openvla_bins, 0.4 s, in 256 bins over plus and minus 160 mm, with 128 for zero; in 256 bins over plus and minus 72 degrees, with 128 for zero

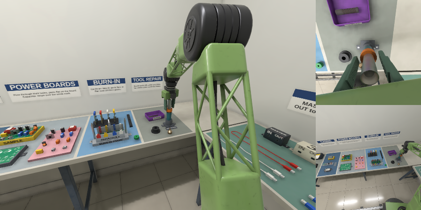R 80 23 886, -2 88 48, 84 -25 48, 54. Base. Head -10 22. Camera 1248, 0 -93 -37

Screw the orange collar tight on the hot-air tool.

128 135 130 118 117 121 132 128 128 128 128 128
